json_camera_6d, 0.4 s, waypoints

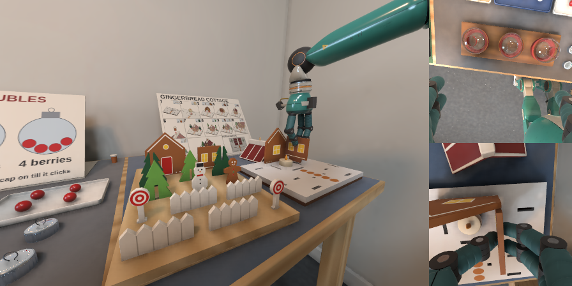R 267 -6 462, 7 97 21, 88 -16 44, 0, tips 0 -9 144, 12 8 146, -12 8 146. L -416 -117 -78, 0 98 18, 83 -10 55, 126, tips 0 75 145, 12 -74 147, -12 -74 147. Base. Head -34 10. Camera 168, 0 -98 -18
{"right": {"position": [0.267, -0.006, 0.462], "rotation": [-0.467, -0.157, 0.871, 0.882, -0.159, 0.444], "gripper": 0.000, "thumb": [0.000, -0.009, 0.144], "index": [0.012, 0.008, 0.146], "middle": [-0.012, 0.008, 0.146]}, "left": {"position": [-0.416, -0.117, -0.078], "rotation": [-0.564, -0.145, 0.813, 0.826, -0.099, 0.555], "gripper": 0.126, "thumb": [0.000, 0.075, 0.145], "index": [0.012, -0.074, 0.147], "middle": [-0.012, -0.074, 0.147]}, "base": [0.000, 0.000, 0.000], "head": [-0.598, 0.177]}

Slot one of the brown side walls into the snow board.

{"right": {"position": [0.267, 0.004, 0.464], "rotation": [-0.466, -0.157, 0.870, 0.882, -0.159, 0.444], "gripper": 0.000, "thumb": [0.000, 0.016, 0.128], "index": [0.012, -0.013, 0.135], "middle": [-0.012, -0.013, 0.135]}, "left": {"position": [-0.416, -0.117, -0.078], "rotation": [-0.564, -0.145, 0.813, 0.826, -0.099, 0.555], "gripper": 0.126, "thumb": [0.000, 0.075, 0.145], "index": [0.012, -0.074, 0.147], "middle": [-0.012, -0.074, 0.147]}, "base": [0.000, 0.000, 0.000], "head": [-0.600, 0.179]}
